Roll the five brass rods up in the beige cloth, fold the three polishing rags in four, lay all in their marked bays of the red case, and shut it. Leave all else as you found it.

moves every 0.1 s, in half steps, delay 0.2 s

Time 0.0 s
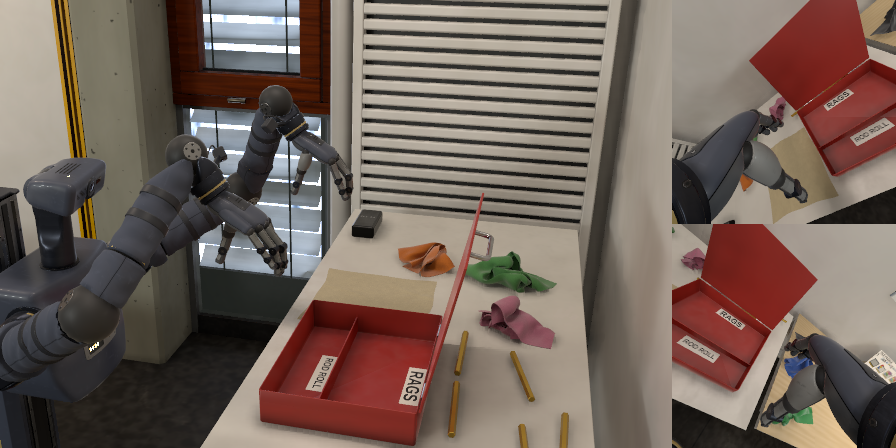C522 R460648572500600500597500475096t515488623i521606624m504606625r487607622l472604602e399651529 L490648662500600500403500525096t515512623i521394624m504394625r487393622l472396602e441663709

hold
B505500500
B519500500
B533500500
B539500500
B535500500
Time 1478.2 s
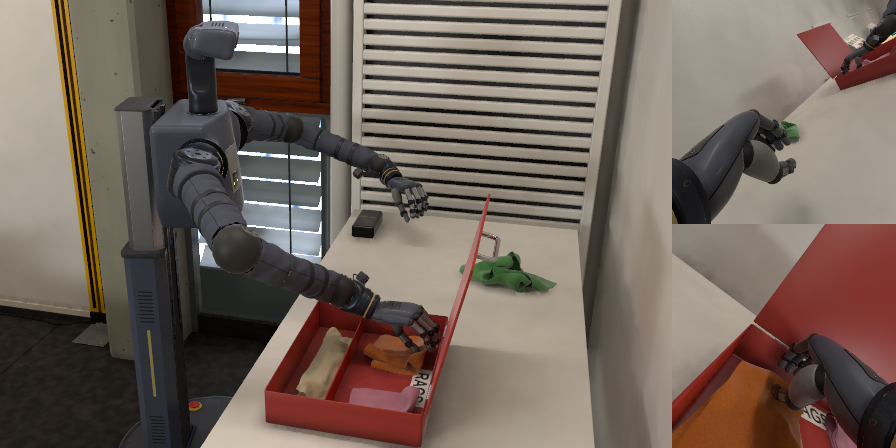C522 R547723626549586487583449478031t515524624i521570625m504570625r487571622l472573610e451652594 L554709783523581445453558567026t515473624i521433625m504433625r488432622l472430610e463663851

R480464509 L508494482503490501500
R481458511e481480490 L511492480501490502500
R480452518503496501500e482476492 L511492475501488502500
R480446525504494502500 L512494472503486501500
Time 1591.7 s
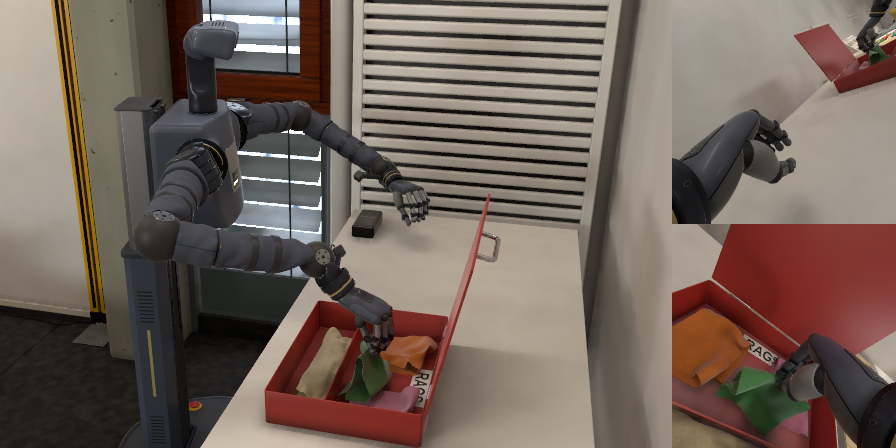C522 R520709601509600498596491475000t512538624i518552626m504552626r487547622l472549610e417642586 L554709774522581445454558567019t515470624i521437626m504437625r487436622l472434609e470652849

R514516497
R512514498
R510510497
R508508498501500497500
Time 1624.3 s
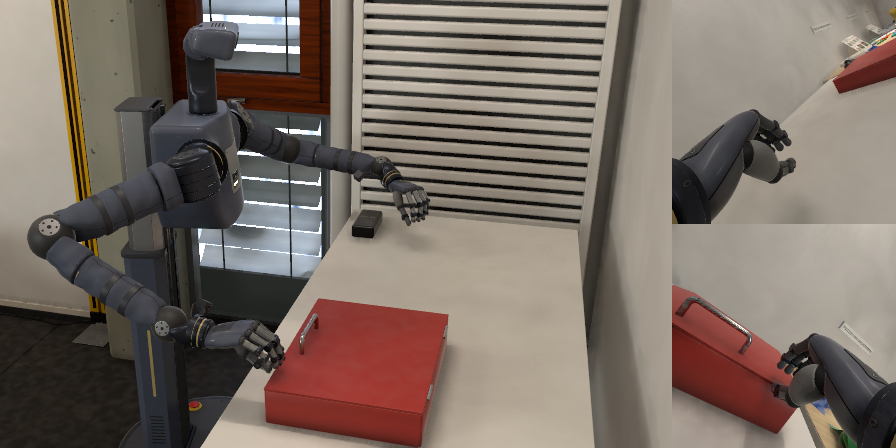C522 R467711587568571482568429482022t515528625i521565625m504565625r487565622l472568609e351659625 L554709774522580445454558567019t515470624i521437626m504437625r487436622l472434609e461679845

Le493552463
Le496552456
Le496552449
Le500550444
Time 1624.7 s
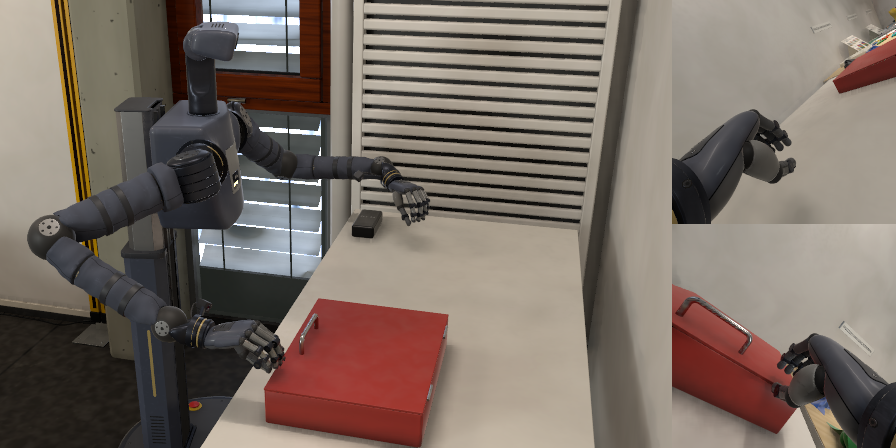C522 R467711587568571482568429482022t515528625i521565625m504565625r487565622l472568609e351659625 L554709774522580445454559567019t515470624i521437626m504437625r487436622l472434609e459690838

Le502548439
Le506544434
Rt500498500i500502500m500503500r500503500l500502500 Lt500503500i500497500m500497500r500497500l500497500e510540432
R498496501501500502500t500489500i500511500m500511500r500511500l500510500 L497498499503498501500t500511500i500489500m500489500r500489500l500489500e506524455
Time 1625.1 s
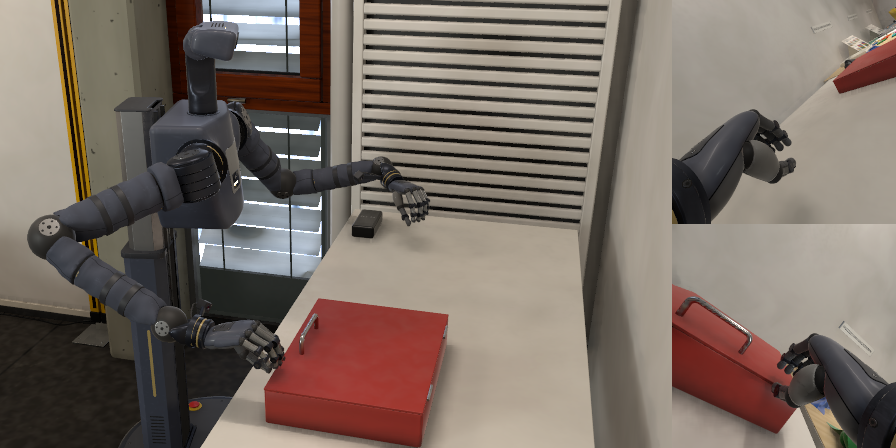C522 R467711587568571482568429482022t515528625i521565625m504565625r487565622l472568609e351659625 L554709774522580445454559567019t515470624i521437626m504437625r487436622l472434609e459702826

R497488502500500504500t500481500i500519500m500517500r501515500l500519501 L496492500t500519500i500481500m500481500r500483500l499483500e499508487
R494478501501500506500t500475500i500525500m500523500r501520500l499521500e498462492 L492484502505496501500t500525500i500475500m500481501r500477500l499477499e494500506
R492470502503500510500t500473500i500526500m500523501r500526500l500520496 L489476501508492502500t500527500i500473500m500477501r501480501l500477496
R494464501503500514500t500477498i500520499m500525500r500526500l501516494 L487470501508490502500t500525498i500478499m500474500r500474499l501480493
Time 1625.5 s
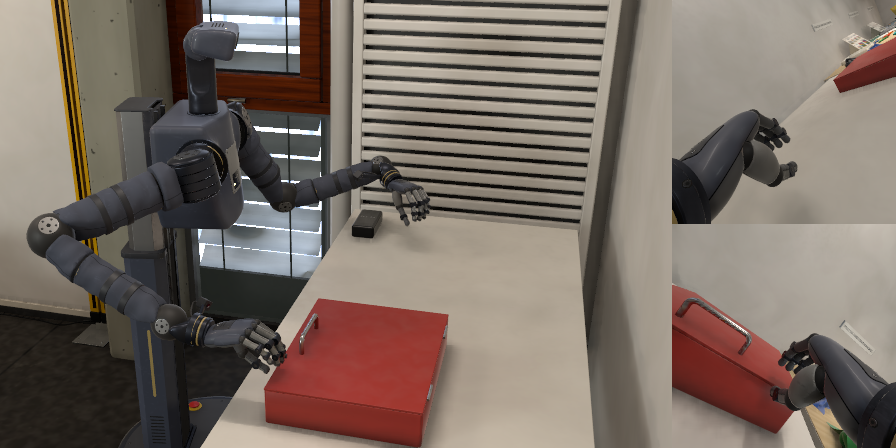C522 R466710587567572482569430482040t515519625i521575625m504575625r487575622l472578610e351658625 L554708774523581446453558567038t515479624i521427626m504427625r487426622l472424609e459707816

R495460499504500516500t500485498l501512494 L487466501509488504500
R495454496506500519500i500506498l500508496 L485462502509486504500i500493498r500489499l500493496
R497450495506500522500i500504499 L483458503510484506500r500497500
R499444494504500523500 L483452503509482508500r500499500
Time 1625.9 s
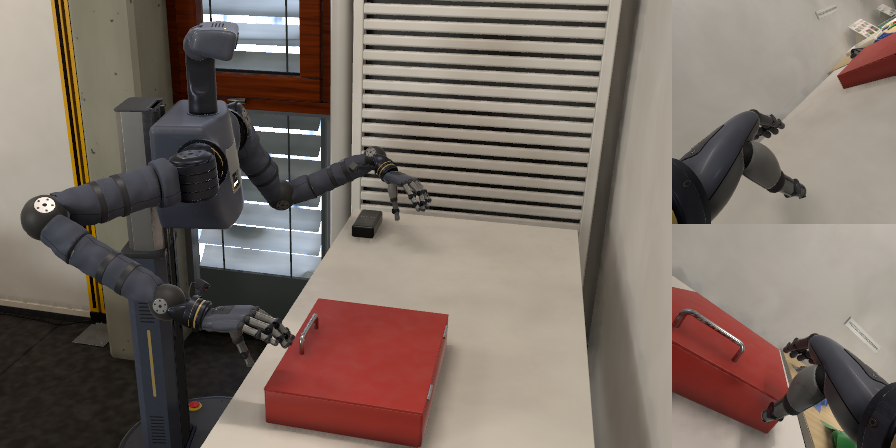C522 R464702587560578484576438479096t515490624i521602625m504604626r488604622l472601604e350646623 L551702775525585453447552567096t515509623i521397625m504397626r487396622l472399604e457706820

R499440494507500524500 L483448503508484507500
R500438491507500524500 L481444504510484506500
R501438490506500522500e572346505 L481442504510484506500
R500450493504500516500e566382515 L485452502507488505500
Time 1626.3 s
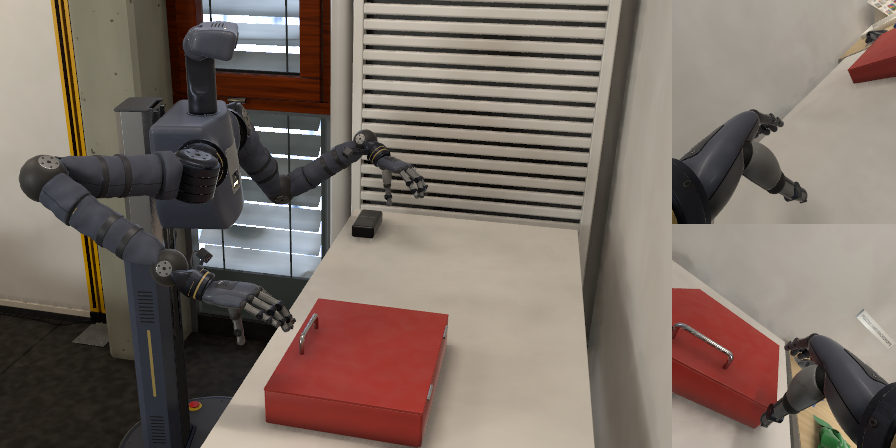C522 R463691586545589488586454477096t515488623i521606624m504606625r488606622l472605602e355621619 L547692776526589463436545563096t515512623i521394624m504394625r487393622l472397603e457703825

R501468497503500510500e545428514 L489470501505492504500
R500478500501498506500e516470512 L493478500504496502500
R498482497501500506500e494496510 L493482500503496501500
R499488494e491504505 L496488500
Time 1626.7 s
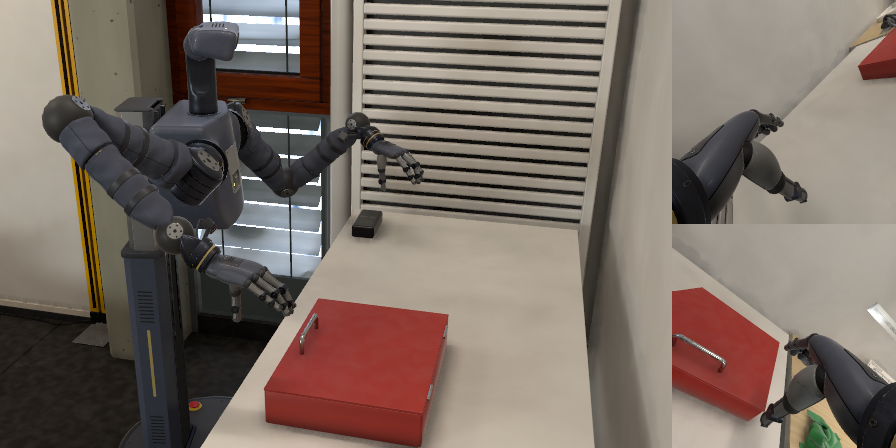C522 R463680585533594492591466475096t515488623i521606624m504606625r488606622l472605602e369595621 L544682777526592471429538559096t515512623i521394624m504394625r487393622l472397603e460699828

hold
hold
L500502500
hold
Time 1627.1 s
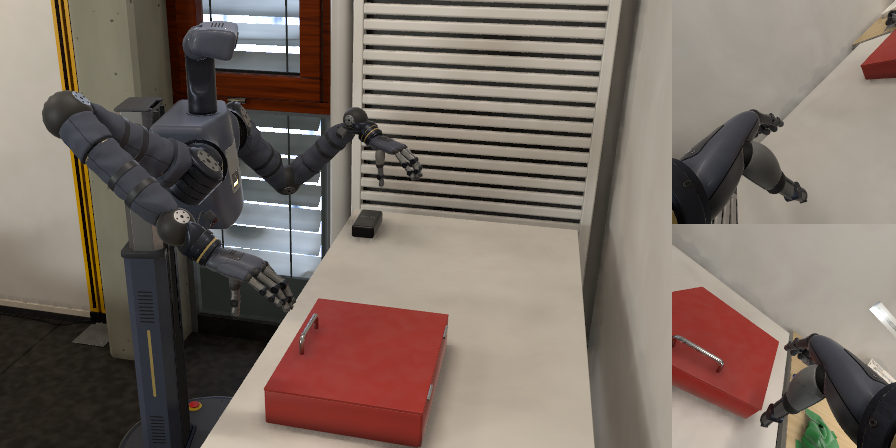C522 R463678584530595492592469475096t515488623i521606624m504606625r488606622l472605602e369594622 L543679777526593472428538558096t515512623i521394624m504394625r487393622l472397603e461698829

hold
hold
hold
hold
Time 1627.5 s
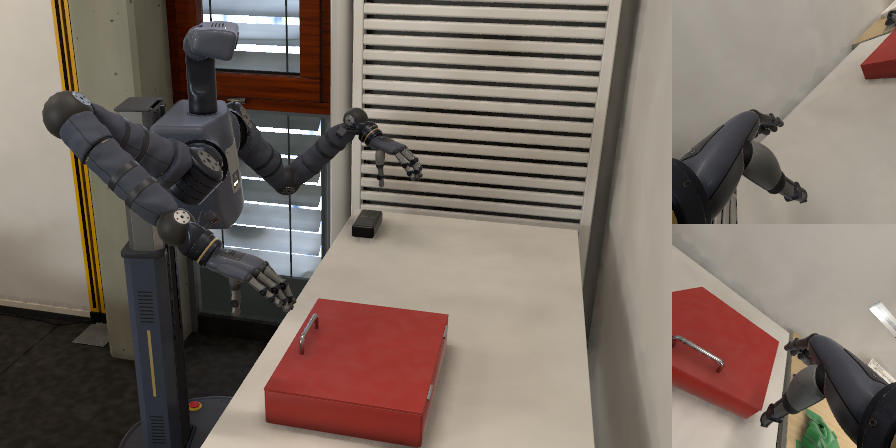C522 R463678584530595492592469475096t515488623i521606624m504606625r488606622l472605602e369594622 L543680777526593472428538558096t515512623i521394624m504394625r487393622l472397603e461698829

hold
hold
hold
hold
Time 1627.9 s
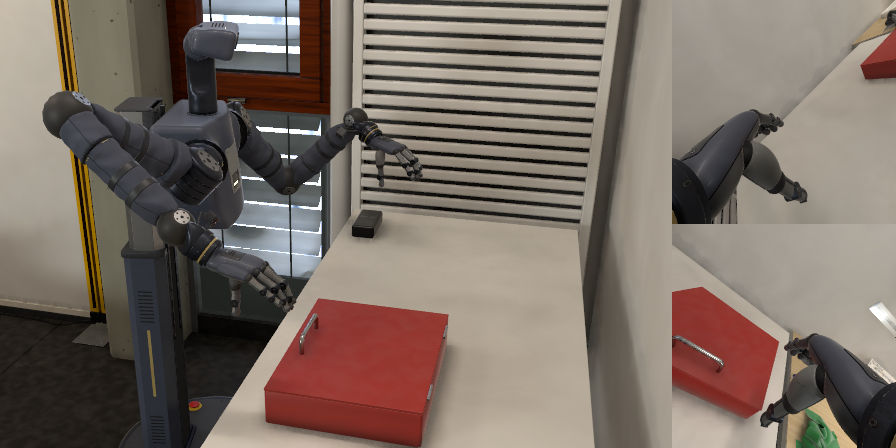C522 R463678584530595492592469475096t515488623i521606624m504606625r488606622l472605602e369594622 L543680777526593472428538558096t515512623i521394624m504394625r487393622l472396603e461698829

hold
hold
hold
hold
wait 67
done
